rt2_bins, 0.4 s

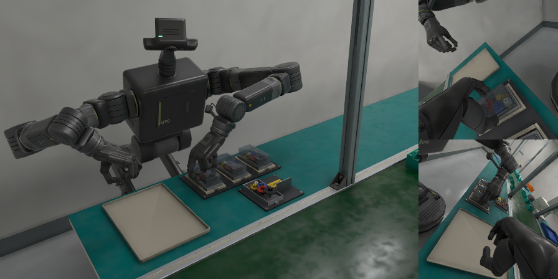R 500 -346 121, 0 0 -100, 17 98 0, 7, tips 18 31 107, 18 63 108, 6 43 74, -10 40 66, -21 39 60. L 471 -82 39, 0 1 -100, 0 100 1, 46, tips 15 -16 124, 24 -76 125, 6 -77 125, -10 -42 56, -22 -42 51. Base. Camera 1400 -603 661, -78 46 -43, 53 84 -7

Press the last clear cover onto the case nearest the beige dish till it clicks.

0 128 128 128 128 128 128 238 128 128 128 128 128 128 128 128 128 128 128 128 128 128 128 128 128 130 128 128 128 173 128 128 128 128 128 128 128 128 128 128 128 128 128 128 128 128 128 128
